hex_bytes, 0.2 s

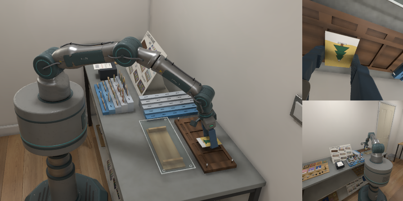R 296 925 1217, 20 96 19, -27 -13 95, 71. Base. Camera 974, 2 52 85, 100 -3 0

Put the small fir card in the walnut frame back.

8257EF8668008008003D2800800800
